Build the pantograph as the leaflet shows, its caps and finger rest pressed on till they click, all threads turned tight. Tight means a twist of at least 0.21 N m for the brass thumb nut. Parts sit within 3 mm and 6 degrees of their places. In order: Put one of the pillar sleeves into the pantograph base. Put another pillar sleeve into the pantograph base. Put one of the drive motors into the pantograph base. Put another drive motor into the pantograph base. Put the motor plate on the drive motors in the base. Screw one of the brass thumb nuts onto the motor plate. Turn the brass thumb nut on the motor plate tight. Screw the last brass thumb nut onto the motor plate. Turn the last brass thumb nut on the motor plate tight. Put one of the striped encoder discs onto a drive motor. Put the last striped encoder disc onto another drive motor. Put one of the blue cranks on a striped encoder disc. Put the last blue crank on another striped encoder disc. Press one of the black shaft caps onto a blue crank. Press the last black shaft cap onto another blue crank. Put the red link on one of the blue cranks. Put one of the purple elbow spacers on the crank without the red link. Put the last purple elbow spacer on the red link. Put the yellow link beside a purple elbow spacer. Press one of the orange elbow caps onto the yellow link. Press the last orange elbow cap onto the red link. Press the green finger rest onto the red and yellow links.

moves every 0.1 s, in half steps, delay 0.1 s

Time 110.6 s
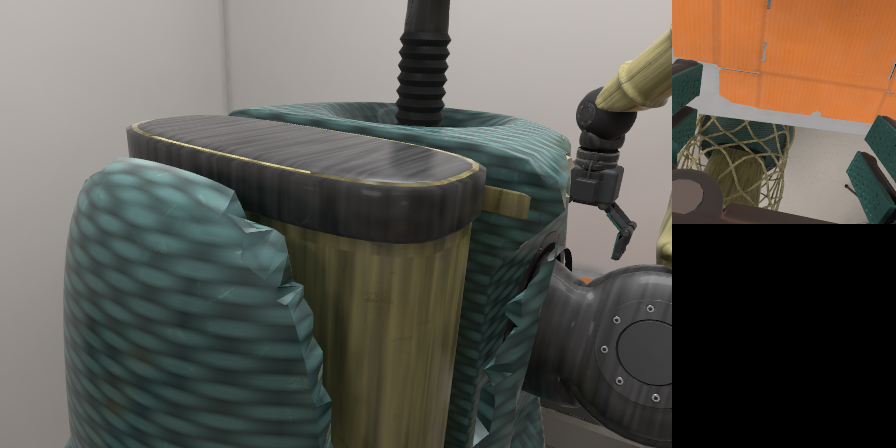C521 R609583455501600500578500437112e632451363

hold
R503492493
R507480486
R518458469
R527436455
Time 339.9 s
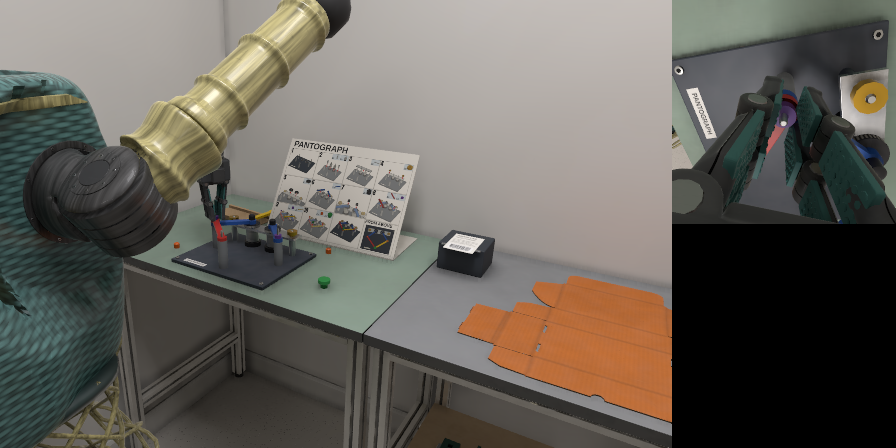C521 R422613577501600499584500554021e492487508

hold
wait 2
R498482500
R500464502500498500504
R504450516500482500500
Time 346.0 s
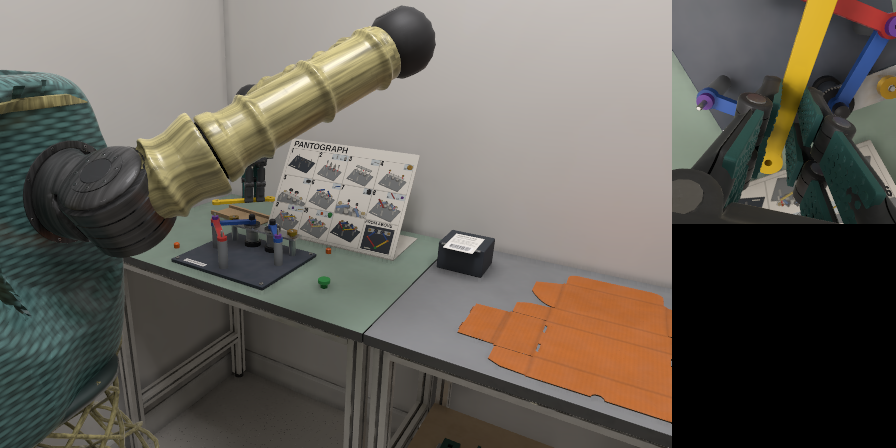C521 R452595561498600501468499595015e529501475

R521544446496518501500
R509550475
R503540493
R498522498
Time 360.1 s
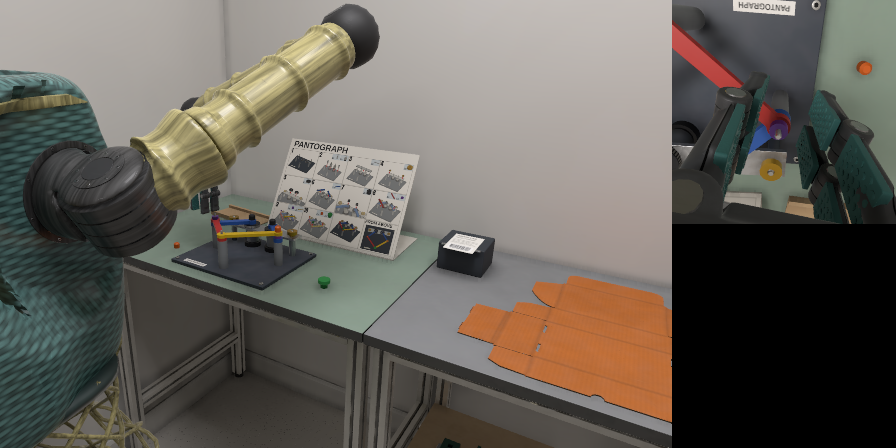C521 R414606571502600500427501569034e504500508

R416576535e427542578
R442590523e445550564
R470578511
R491552506
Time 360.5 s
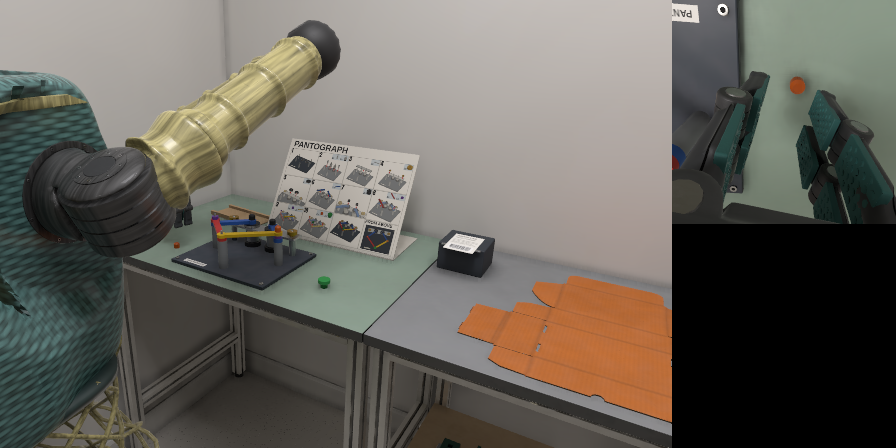C521 R395621579502600500427501569034e487508526

R500526500
hold
R500500500
hold
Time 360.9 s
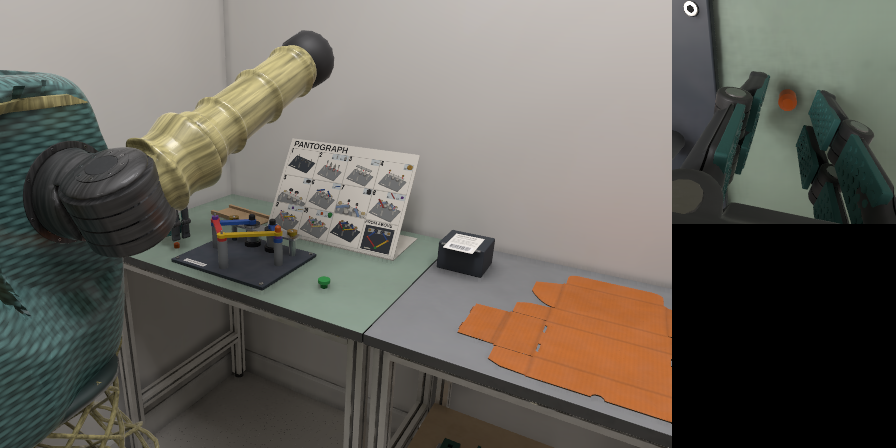C521 R394628580501600501427500569034e485512528

hold
R498506502
R498514502
R498524502
R498530502e496522511
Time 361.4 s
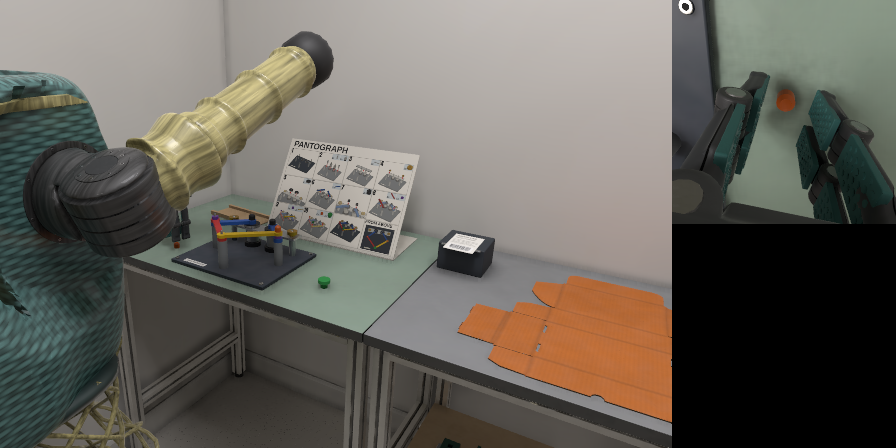C521 R394630580501600501427500569034e485512529

R498528500e496524511
R500520500500502500500
R500508500
R500502500500500500500
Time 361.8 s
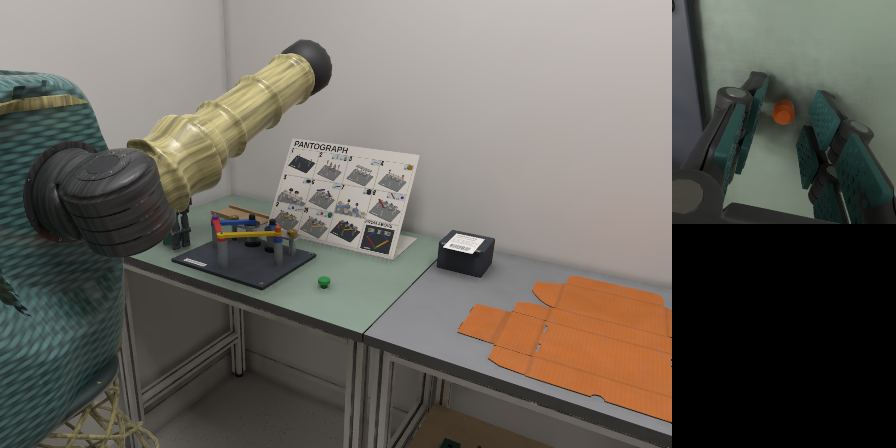C521 R394635580501600501428500569034e484516531

hold
R500500500500500500466
hold
hold
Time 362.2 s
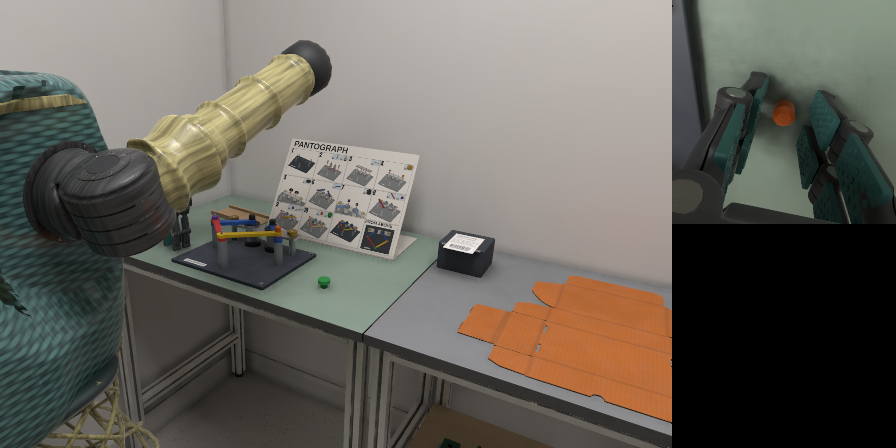C521 R394636580501600500428500569030e484516531

hold
hold
hold
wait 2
R500482500
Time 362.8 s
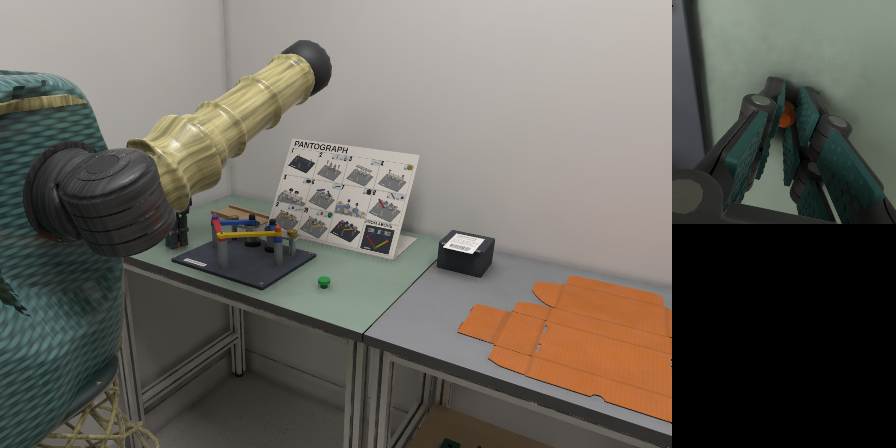C521 R394636580501600501428500569011e484516531

R504460499
R524432497e527464467
R545412492e548458450
R566402491e561452435
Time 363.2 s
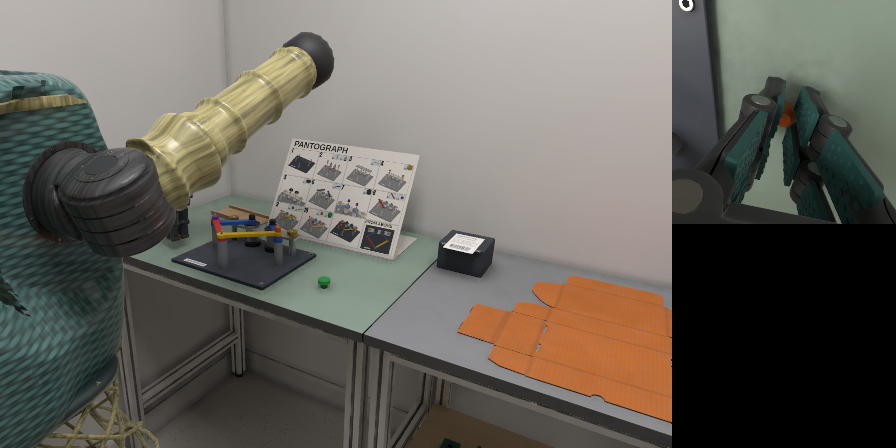C521 R396627580501600501428500569011e487511527

R578406491e564456428
R583416487e565464426
R581428488e560472429
R566456491e544486449
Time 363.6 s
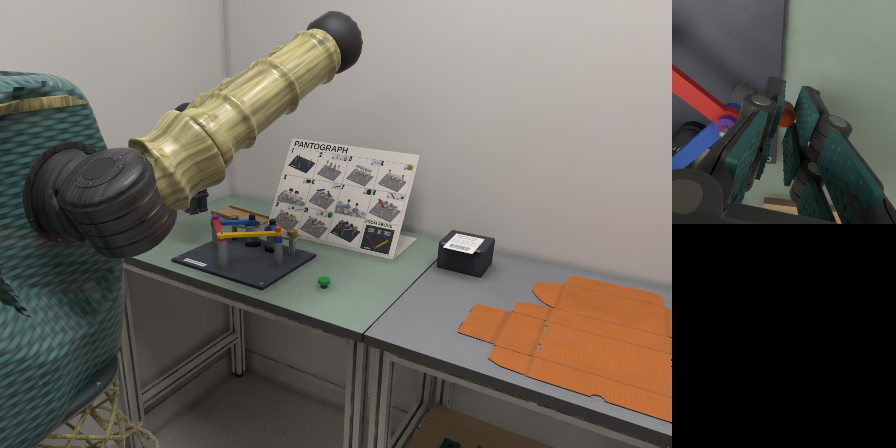C521 R412607578501600501428500569011e501502512

R546490494500500498500e528500471
R524518499
R508530500
R500522500
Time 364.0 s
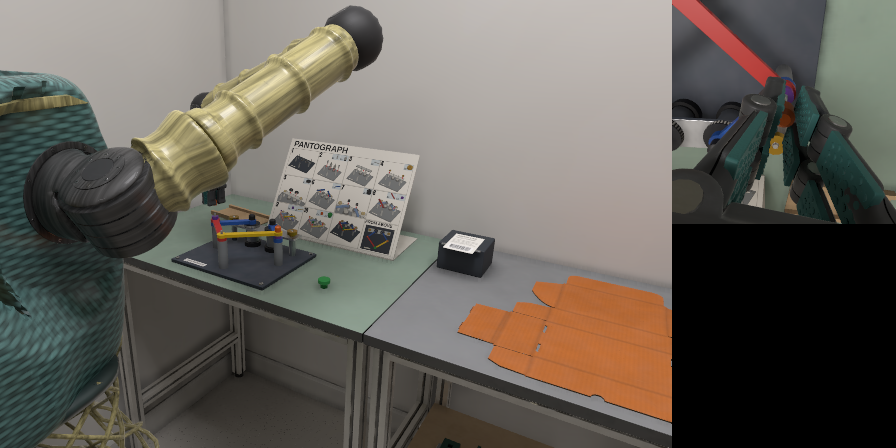C521 R422602576501600501428500569011e508501504

hold
hold
hold
hold
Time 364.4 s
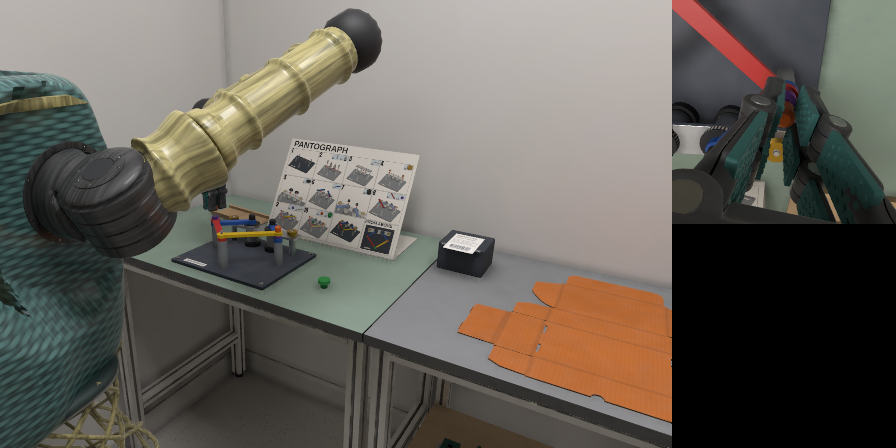C521 R423606576501600501428500569011e508502505

R498504500
R496508501
R496508501
R498508500
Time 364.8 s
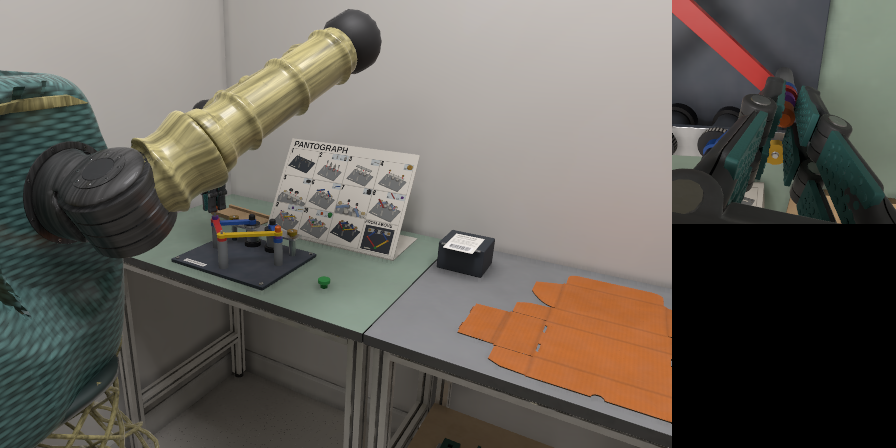C521 R422607576501600501428500569011e507502506

R500508500
R500510500
R500510500
R500510500
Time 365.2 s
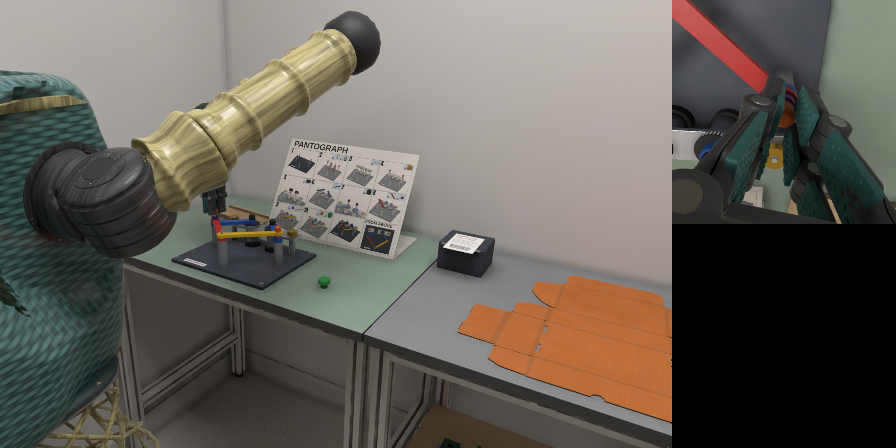C521 R422609577501600501428500569011e507503507

R498508500
R498506498
R500500500
hold
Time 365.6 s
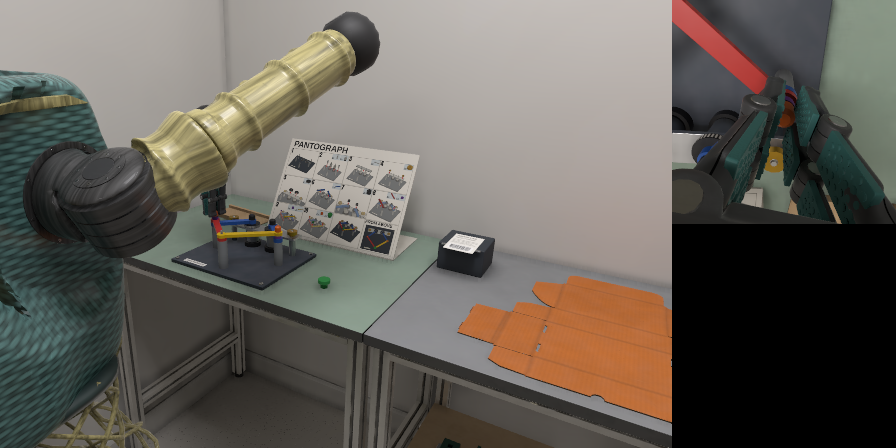C521 R422610577501600501428500569011e507503507

hold
hold
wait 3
R498506498
R498510498
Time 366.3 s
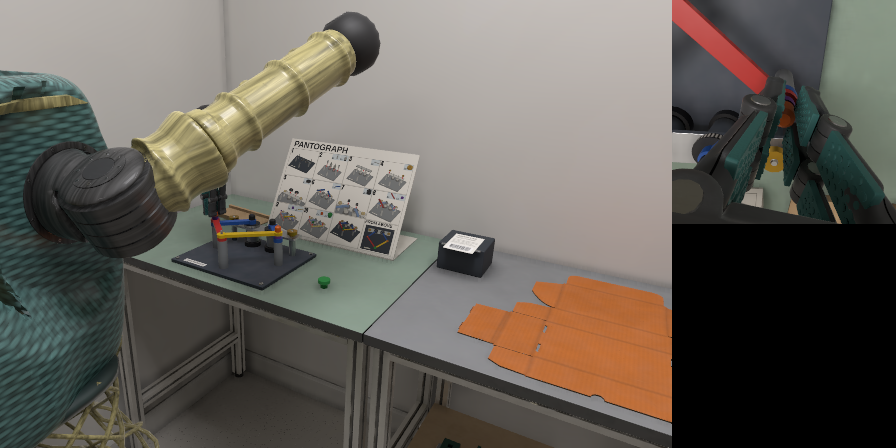C521 R422610577501600501428500569011e507503507

R500516498
R500520500
R500520500
hold
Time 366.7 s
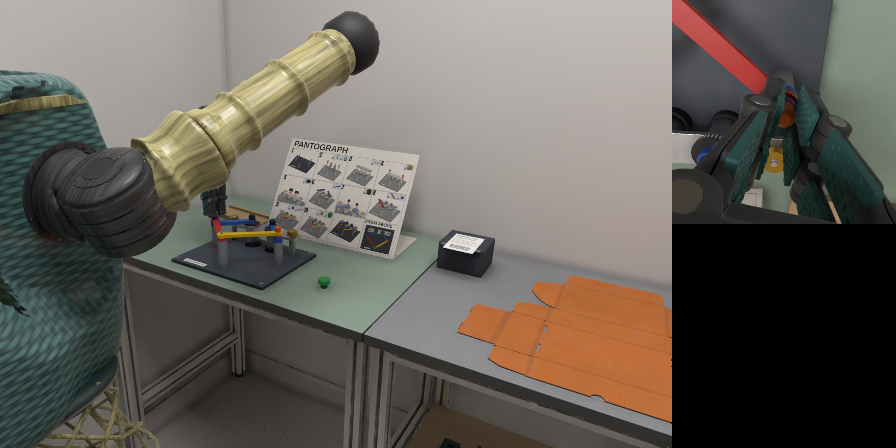C521 R422610577501600501428500569011e507503507

R500514500
R500508500
R500504498
R498500498
hold
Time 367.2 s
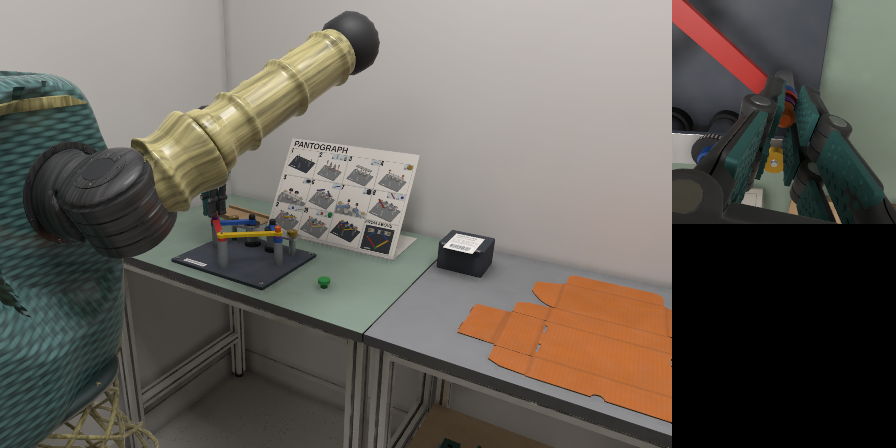C521 R422610577501600501428500569011e507503507

hold
R500500500500500500517
hold
hold
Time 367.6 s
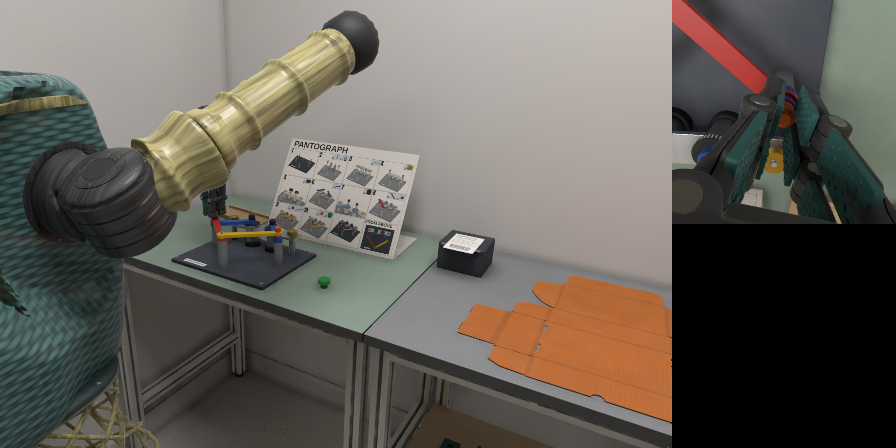C521 R422610576502600501428500569011e506502507

hold
hold
hold
R498482500
R502462498e507488484
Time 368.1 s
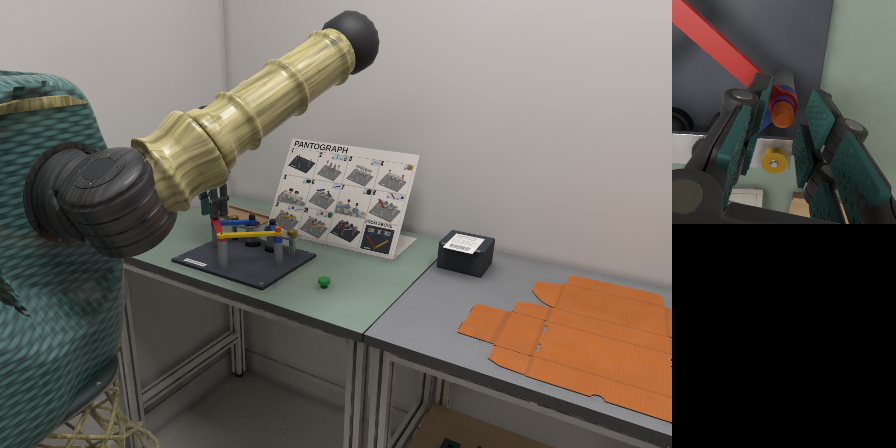C521 R422610576502600501428500569028e506503507

R516438488500502500500e519480465
R535430476500502500518
R564448457500504500500
R589476439498504500500e571496406
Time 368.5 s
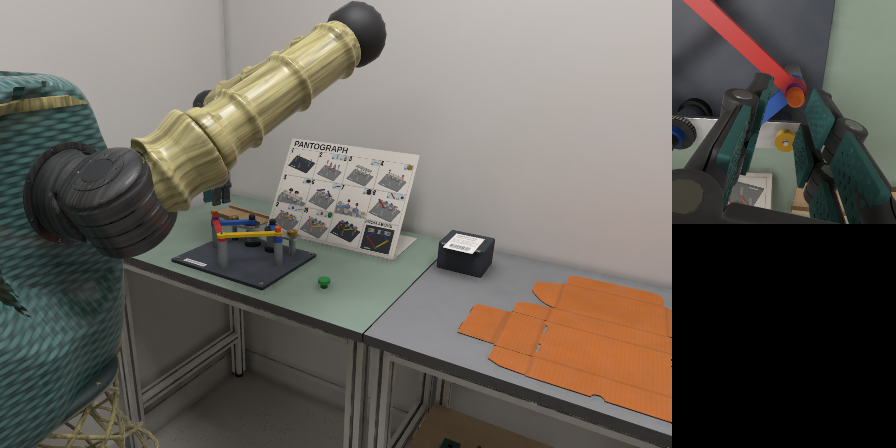C521 R426599574501600501428500570032e510498500

R601500430498504500500e580516400
R605514427498506500500e577522396
R603522428498506500500e570526394
R601522428e566532391
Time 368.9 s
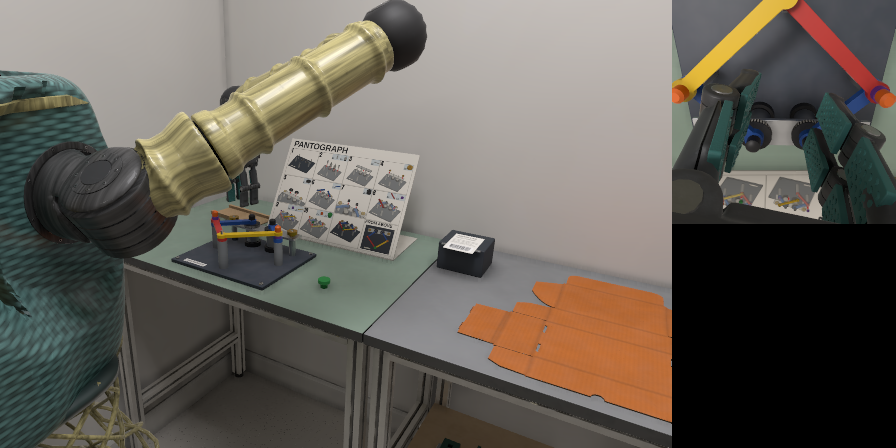C521 R444597561501600501431500572046e526499478

R603522428500504498500e559536388
R603522428500506498500e556540383
R603524428498506498500e551546380
R603526430498504498500e543552380
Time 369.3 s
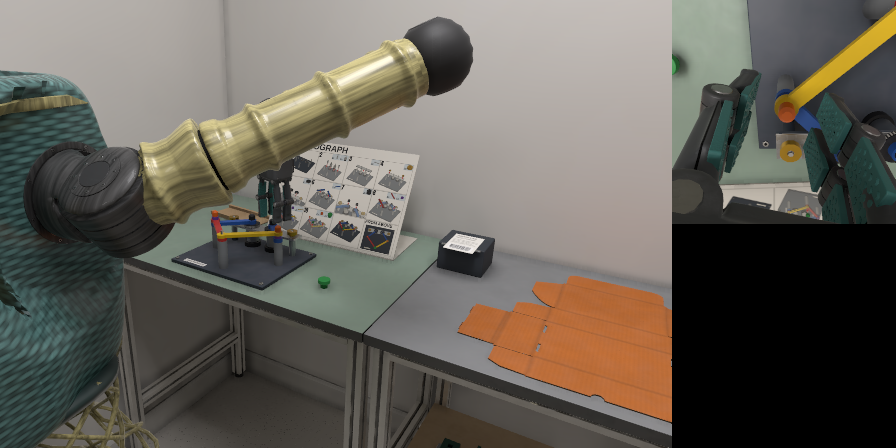C521 R469602544500600501434499575046e540508453

R600536432498504498500e537558383
R592550436500506498500e530566395
R572574449500504498500
R551588464
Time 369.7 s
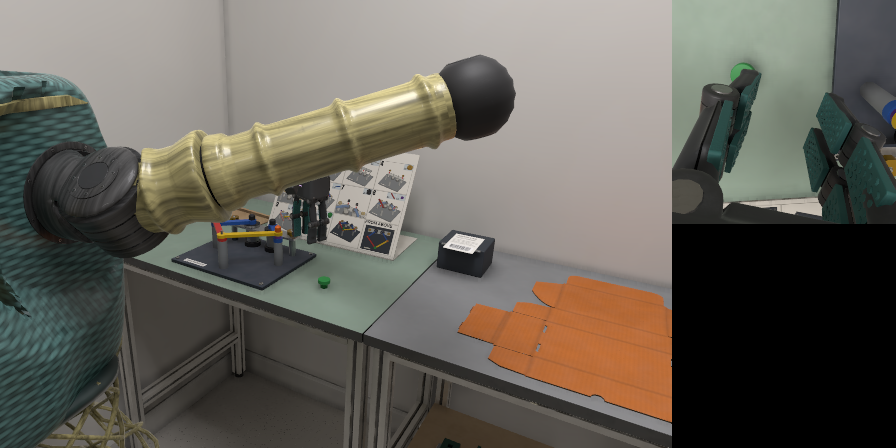C521 R491610529500600501437499577046e548521427

R527576482
R509552494
R500526500
hold
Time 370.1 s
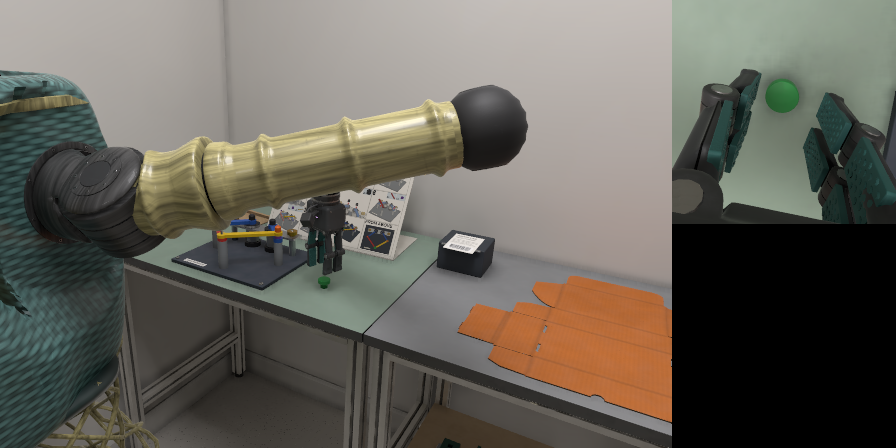C521 R498625524501600500437500578046e550528423

R500500500500502500500
hold
hold
R498504498
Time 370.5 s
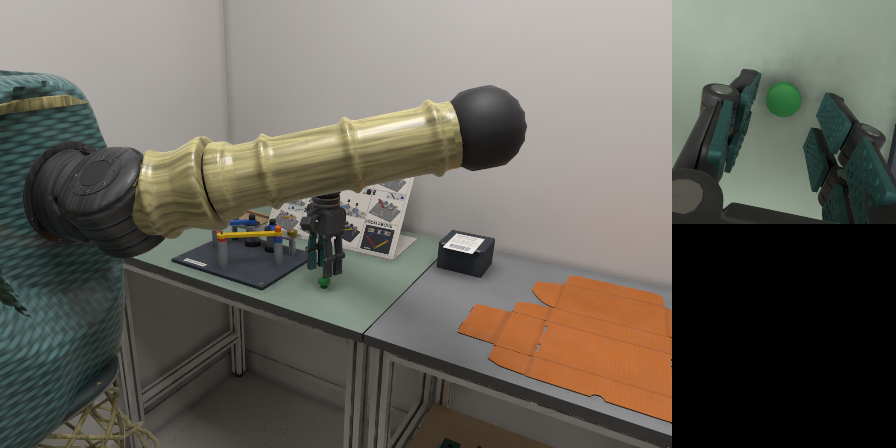C521 R498626524501600500438500578046e550528423

R500512498
R500524498500502500500e503512503
R500532500e504514507
R500528500e501510512
